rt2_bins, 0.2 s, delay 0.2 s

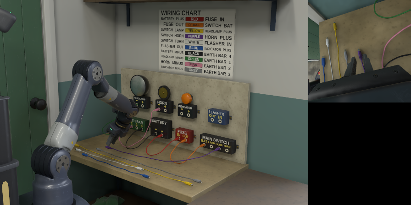R 535 190 817, -3 55 -84, 100 4 0, 22. Base. Camera -749 -1180 1432, 74 63 -22, 65 -76 0

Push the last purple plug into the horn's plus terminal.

0 128 130 125 128 128 128 203 128 128 128
